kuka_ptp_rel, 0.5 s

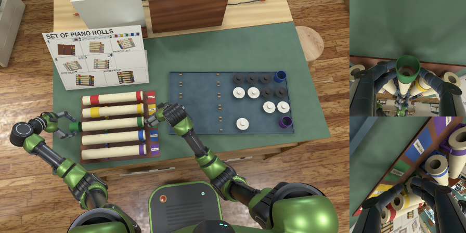R joints -32 12 101 -6 -84 -93, 516 127 44, 2 67 -74, -71 53 46, 17, tips 0 -18 145, 12 17 147, -12 16 146. L joints 46 27 78 50 -93 153, 524 487 45, -2 -56 -83, 100 -3 0, 42, tips 0 30 145, 12 -31 146, -12 -29 146. Torso joints 608. Base. Camera 159 47 1194, 30 -3 -95, -12 -99 0

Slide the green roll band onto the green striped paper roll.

R: PTP_REL {A1 0.25, A2 -0.17, A3 0.13, A4 0.12, A5 0.06, A6 -0.22}
R: GRIP(17.3)
L: PTP_REL {A1 -0.11, A2 -0.30, A3 0.53, A4 -0.01, A5 -0.07, A6 0.25}
L: GRIP(27.5)
